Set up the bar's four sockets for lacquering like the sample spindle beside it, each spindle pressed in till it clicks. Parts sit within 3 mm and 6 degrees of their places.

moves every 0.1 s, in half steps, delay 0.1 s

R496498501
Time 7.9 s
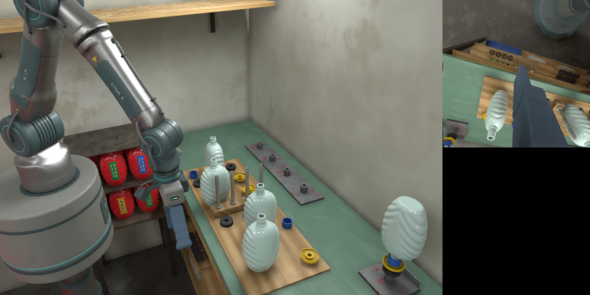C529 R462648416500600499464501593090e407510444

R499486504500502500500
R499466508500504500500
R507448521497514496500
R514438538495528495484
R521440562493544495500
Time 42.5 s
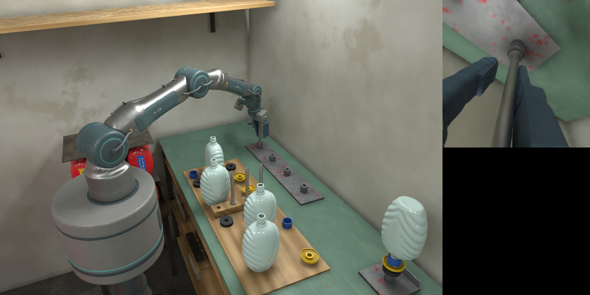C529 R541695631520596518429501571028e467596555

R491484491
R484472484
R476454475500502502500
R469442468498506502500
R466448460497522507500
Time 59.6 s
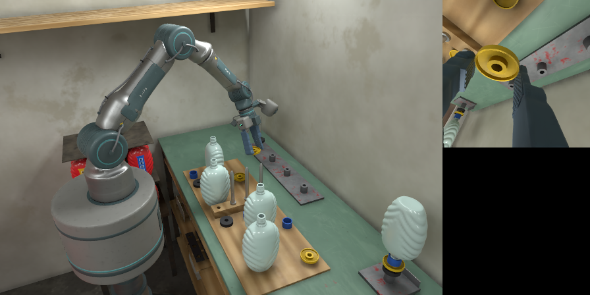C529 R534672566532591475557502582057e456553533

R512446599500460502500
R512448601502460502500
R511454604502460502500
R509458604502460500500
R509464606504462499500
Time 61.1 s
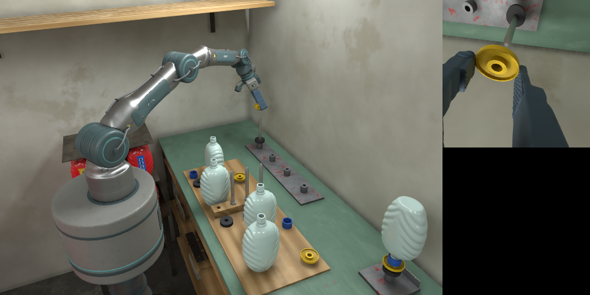C529 R543655635542591506485500599057e457581557

hold
hold
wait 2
R497496494
hold
hold
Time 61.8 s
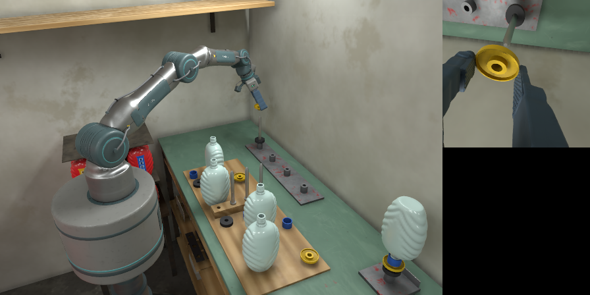C529 R543655635542591506485500599057e457581557

R499496496
hold
R499506496
R498524498498498502500
R498538498
R498544498500500502500
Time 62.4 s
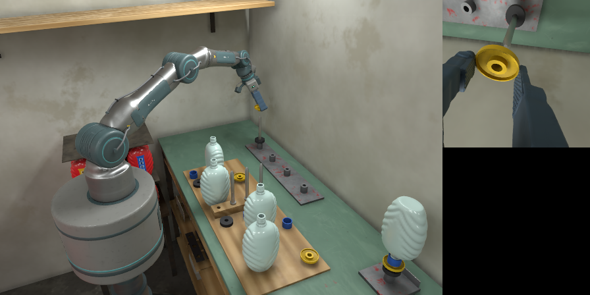C529 R543658635541591506485501599057e458584558

R497544496
R497546494
R499552496
R499564496
R499578496
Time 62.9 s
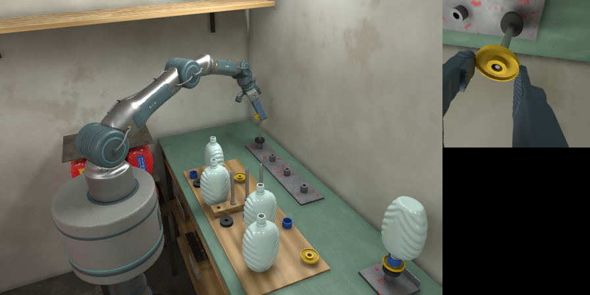C529 R543672636540591506485500599057e459590559

R499584496
R499578496
R497564496
R497546496
R497534496
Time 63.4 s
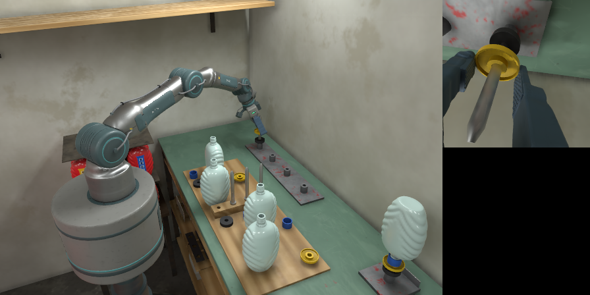C529 R543691636540591506485500599056e461600561

R497520496
hold
hold
hold
hold
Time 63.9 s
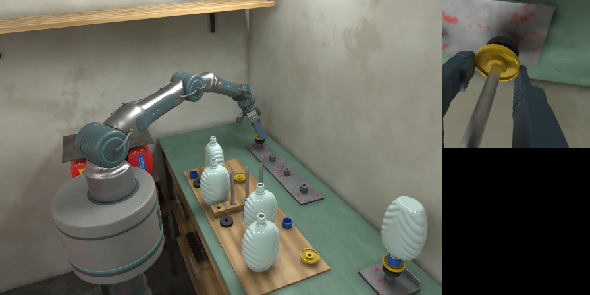C529 R543696636540591506485500599056e461602561

hold
R497494496
hold
R497494496
hold
hold
R497496496500500500513
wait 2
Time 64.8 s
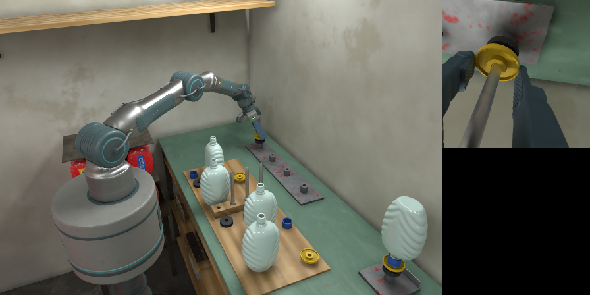C529 R543695636540591506485500599070e461602561

hold
R497494496
R496492499
R490482499
R481470497
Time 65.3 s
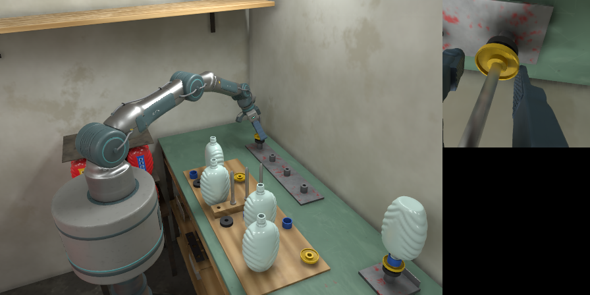C529 R542694636540591506485500599070e460601562

R469454492500502500500
R458442488
R442438476500508502500
R426442460503518506500
R410454448505528509495
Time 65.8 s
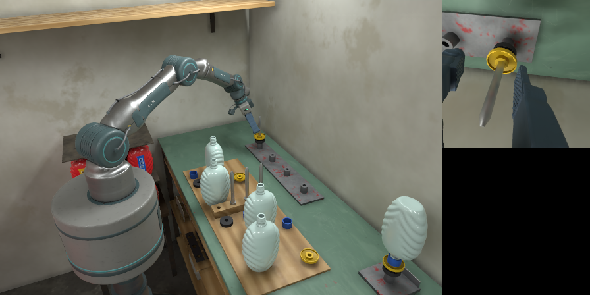C529 R530681632540592505491499600070e453580559

R402468439506538511500
R401484431508544513487
R403496427508548513500
R404504423506550511493
R406510422504552512500
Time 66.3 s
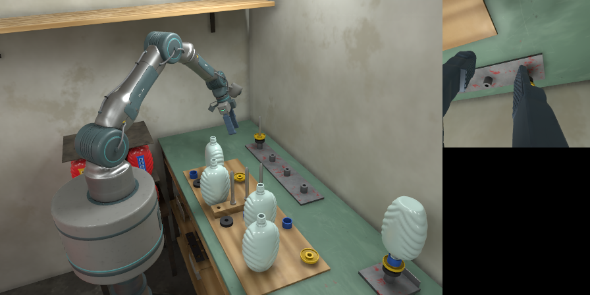C529 R503678614531595498533491594050e443559551

R408516420503552510500
R412520418501550510500
R413524415497548508500
R417528415495546509500
R419534413495542507500
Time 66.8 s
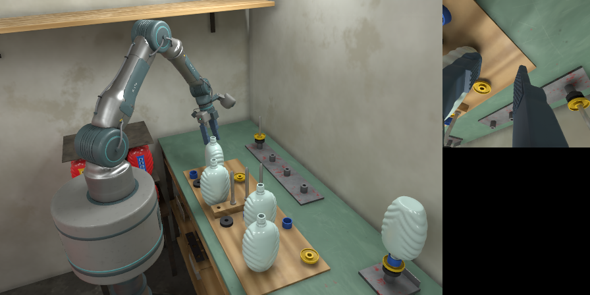C529 R481684594521597488569494572050e436550547

R423536412493538505500
R429538413490534503500
R438542416490528503500
R449542428492520503500
R466536448494510503500
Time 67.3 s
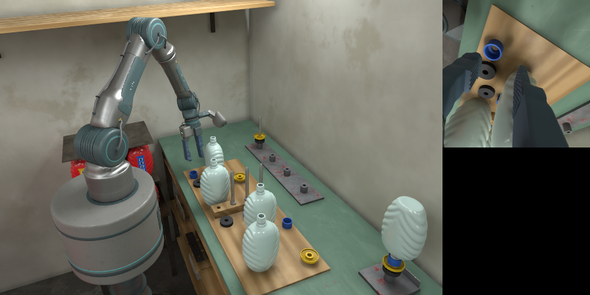C529 R465695574515596478585499553050e433549547

R482524470496504501500
R492512485
hold
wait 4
R502500500
hold
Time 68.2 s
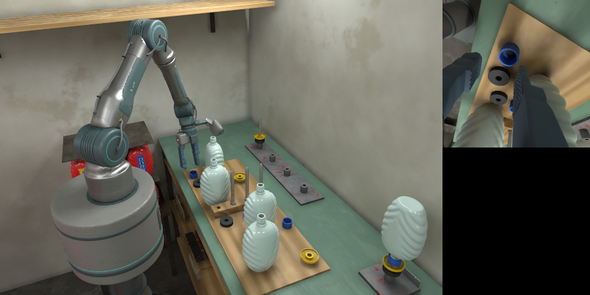C529 R463698572514596476585500552050e433551549

hold
hold
R500514500
R500534500502502500500
R503546495
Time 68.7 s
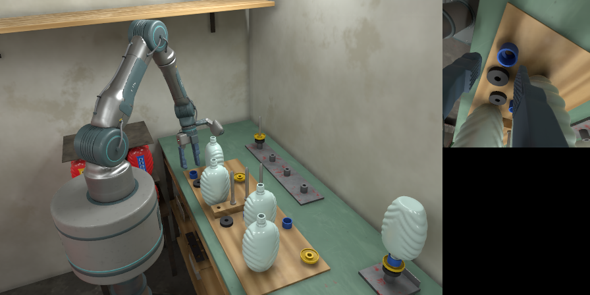C529 R464701572514596476585500552050e435553551

R505544491
R505536489
R503526490500500500460
R499514492500500500460
R497504494502500500460
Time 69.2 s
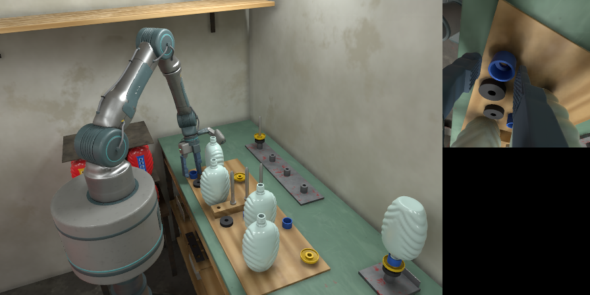C529 R465711570514596476586500551045e438560555

R497498496502500500460
R497496496500500500490
R498496498500500500490
R498498498500500500490
hold
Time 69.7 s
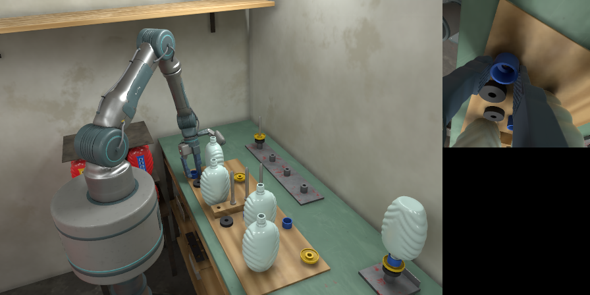C529 R464711570514596477586500551034e438559554

hold
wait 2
R500476498
R499452496500498500500
R497424490500492502500
R498406486501484504500
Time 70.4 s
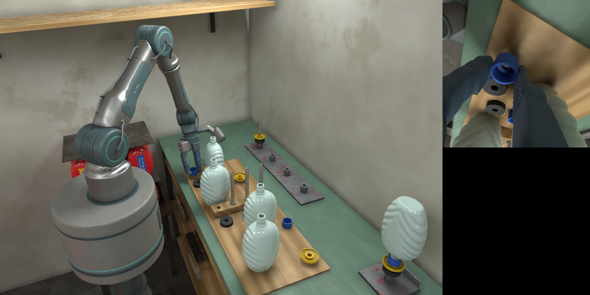C529 R464700569514596477584501555034e436553550

R502390486501474506500
R506384487501464506500
R511382490501454508500
R518384497503446510500
R529388508503440510500
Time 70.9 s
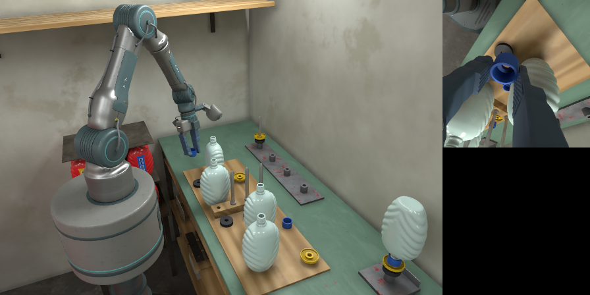C529 R467673568515598484561504579034e427534529

R539392517503434508500
R546402528503430508500
R552412537505428507500
R559426546505428507500
R566438555505426505500
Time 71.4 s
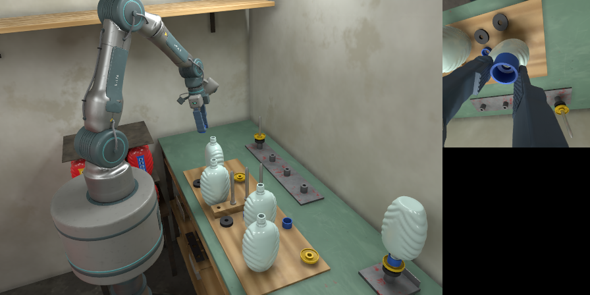C529 R481648577514599497497503600034e424528517

R574454566505428505500
R579468574505430503500
R582482579506436501500
R582492581506442499500
R580500582508448499500
